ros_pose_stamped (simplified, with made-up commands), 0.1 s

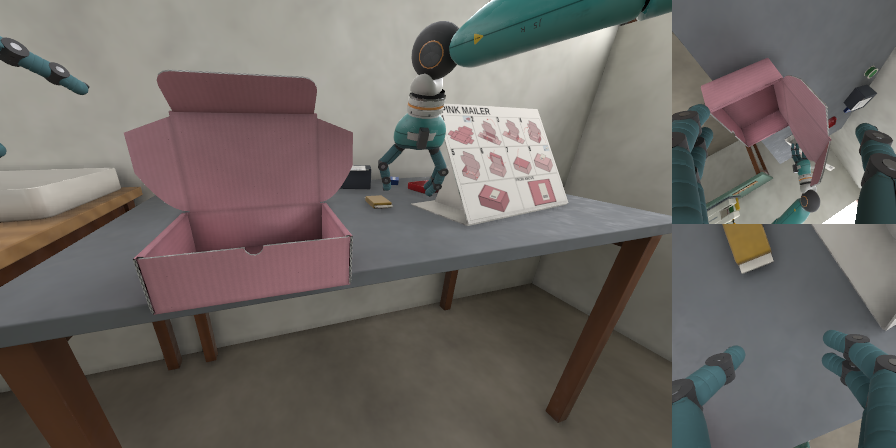R 642 -317 94, 33 -11 -94, -39 -92 -3, 70, tips 0 -44 146, 12 43 147, -12 43 147. L 565 215 223, 31 -62 -72, 86 -15 49, 126, tips 0 75 146, 12 -74 146, -12 -74 147. Base. Camera 189 -26 202, 90 -26 -36, -28 -96 0
right_pose: {position: {x: 0.6424, y: -0.3172, z: 0.0939}, orientation: {x: 0.964, y: -0.199, z: 0.177, w: 0.022}}
right_gripper: {position: 0.0702}
right_thumb: {thumb_x: 0.0000, thumb_y: -0.0444, thumb_z: 0.1456}
right_index: {index_x: 0.0115, index_y: 0.0428, index_z: 0.1468}
right_middle: {middle_x: -0.0115, middle_y: 0.0429, middle_z: 0.1468}
left_pose: {position: {x: 0.5654, y: 0.2145, z: 0.2234}, orientation: {x: 0.757, y: 0.538, z: -0.057, w: 0.367}}
left_gripper: {position: 0.1261}
left_thumb: {thumb_x: 0.0000, thumb_y: 0.0753, thumb_z: 0.1456}
left_index: {index_x: 0.0115, index_y: -0.0737, index_z: 0.1464}
left_middle: {middle_x: -0.0115, middle_y: -0.0742, middle_z: 0.1468}
base: {forward: 0.0000, left: 0.0000, turn_left: 0.000}

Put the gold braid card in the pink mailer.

right_pose: {position: {x: 0.6854, y: -0.3370, z: 0.0915}, orientation: {x: 0.973, y: -0.131, z: 0.187, w: 0.026}}
right_gripper: {position: 0.0761}
right_thumb: {thumb_x: 0.0000, thumb_y: -0.0470, thumb_z: 0.1453}
right_index: {index_x: 0.0115, index_y: 0.0461, index_z: 0.1467}
right_middle: {middle_x: -0.0115, middle_y: 0.0463, middle_z: 0.1467}
left_pose: {position: {x: 0.5654, y: 0.2144, z: 0.2234}, orientation: {x: 0.757, y: 0.537, z: -0.057, w: 0.367}}
left_thumb: {thumb_x: 0.0000, thumb_y: 0.0752, thumb_z: 0.1456}
left_index: {index_x: 0.0115, index_y: -0.0738, index_z: 0.1463}
left_middle: {middle_x: -0.0115, middle_y: -0.0737, middle_z: 0.1461}
